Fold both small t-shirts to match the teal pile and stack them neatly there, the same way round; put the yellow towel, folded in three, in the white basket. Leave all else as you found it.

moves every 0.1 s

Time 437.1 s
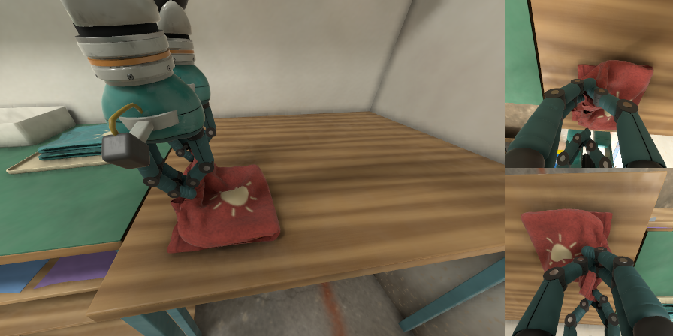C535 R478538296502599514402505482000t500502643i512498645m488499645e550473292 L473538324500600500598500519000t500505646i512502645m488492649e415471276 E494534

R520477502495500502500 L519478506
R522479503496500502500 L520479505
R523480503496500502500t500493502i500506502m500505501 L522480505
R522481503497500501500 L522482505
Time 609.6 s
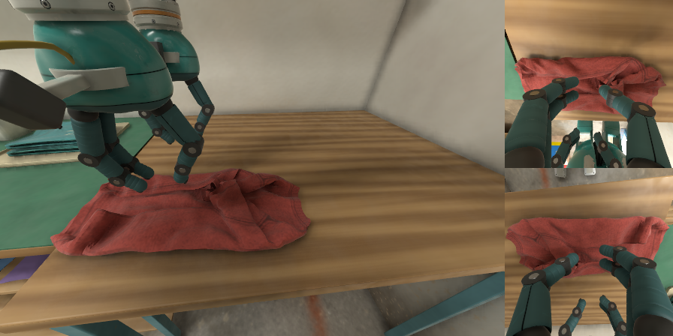C536 R472531291499599510400500494030t500476645i512523646m488523646e544468286 L469531322500600495600500507030t500524646i512477647m488477647e406470279 E500536

B510476478
B508483484
B504492493
hold
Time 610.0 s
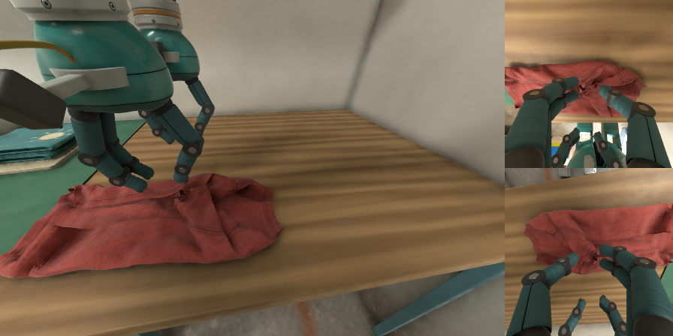C536 R471531291499599510400500493030t500476645i512523646m488523646e546468286 L469531322500600494600501507030t500524646i512477647m488477647e408470280 E500536

hold
L499500499
hold
hold
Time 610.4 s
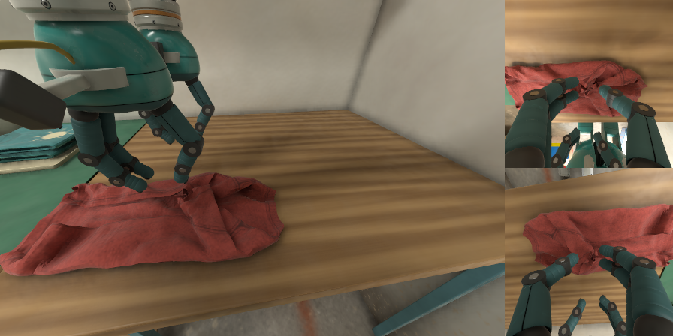C536 R471531291499599510400500493030t500476645i512523646m488523646e546468286 L469531322500600495600501507030t500524646i512477647m488477647e409470280 E500536

hold
hold
R504501499 L503501500500499500500
R509503499 L508503499500498500500
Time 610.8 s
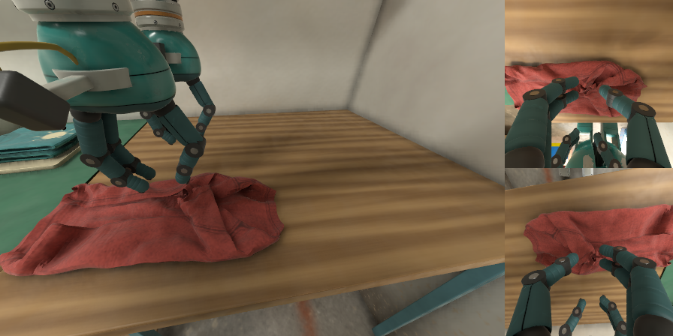C536 R473532291499599511400500494030t500476645i512523646m488523646e547468287 L470532322500600495600500508030t500524646i512477647m488477647e409470281 E500536

R515505499499501500500 L513505499501496500500
R519506498499502500500 L516506499501495500500
R524507498 L520507499501494500500
R527508498499502500500 L523507498501493500500
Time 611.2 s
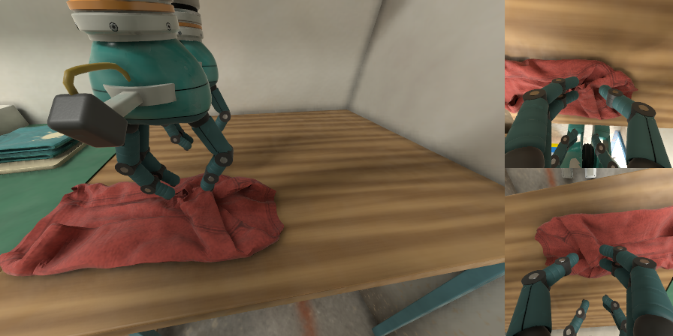C536 R481534290499600510400500496030t500476645i512523646m488523646e555470287 L478534321500600496599500516030t500524646i512477647m488477647e414472282 E500536

R529508497 L524508498501492500500
R529508497499502500500 L524509498501492500500
R529509497499502500500 L524509498502492501500
R528509497499502500500 L524508498502492501500
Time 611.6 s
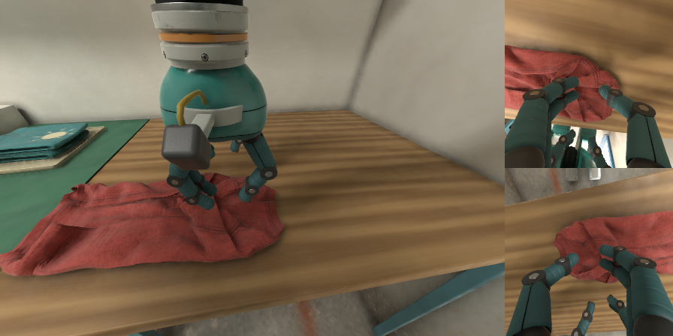C536 R494538289499600508400499499030t500476645i512523646m488523646e567472287 L488538320500600498596501527030t500524646i512477647m488477647e422474284 E500536

R529509497499502500500 L525508498501492500500
R528508498499502501500 L524508498501493500500
R525507498 L521507499501494500500
R521506498499501500500 L518506499501494500500
